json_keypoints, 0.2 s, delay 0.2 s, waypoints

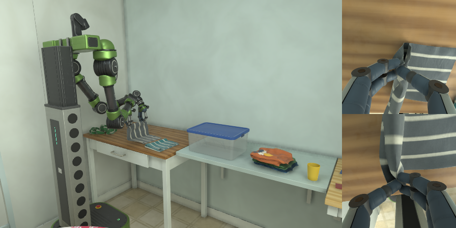R 440 46 907, 0 -1 -100, 0 -100 1, 0, tips 0 -5 141, 12 6 144, -12 6 144. L 615 46 907, 3 -2 -100, 0 -100 2, 0, tips 0 5 141, 12 -6 144, -12 -8 145. Base. Camera -837 -1559 1400, 74 65 -20, 66 -75 -2
{"right": {"points": [439.5, 47.5, 1026.7, 440.0, 56.2, 906.6, 439.9, 36.2, 906.9], "thumb": [0.0, -4.9, 140.7], "index": [11.5, 6.3, 144.3], "middle": [-11.5, 6.4, 144.4]}, "left": {"points": [610.7, 48.6, 1027.0, 614.7, 36.5, 907.3, 614.7, 56.5, 906.9], "thumb": [0.0, 4.5, 140.8], "index": [11.5, -6.1, 144.1], "middle": [-11.5, -8.0, 145.0]}, "base": [0.0, 0.0, 0.000]}

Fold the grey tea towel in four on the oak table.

{"right": {"points": [439.9, 8.2, 1043.1, 439.7, 25.3, 924.0, 439.8, 5.4, 922.8], "thumb": [0.0, 10.2, 132.4], "index": [11.5, -7.5, 137.8], "middle": [-11.5, -8.6, 137.4]}, "left": {"points": [609.5, 9.7, 1042.7, 613.9, 6.3, 922.4, 613.8, 26.2, 923.5], "thumb": [0.0, -10.4, 132.7], "index": [11.5, 7.0, 137.9], "middle": [-11.5, 7.6, 137.7]}, "base": [-0.2, 0.0, 0.000]}
